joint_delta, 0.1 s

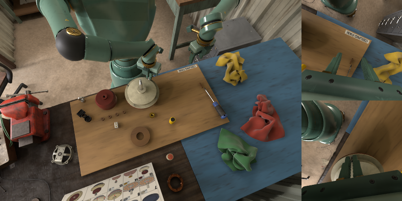R joints 108 -5 -119 101 113 -70 167, 361 61 93, 1 0 -100, 71 70 0, 8. L joints 70 70 -63 128 122 -118 -75, 386 307 172, -1 0 -100, -17 98 0, 54. Torso joints 292. Base. Camera 770 -78 801, -36 13 -93, 34 94 0

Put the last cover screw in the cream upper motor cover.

R494500496498493503500492
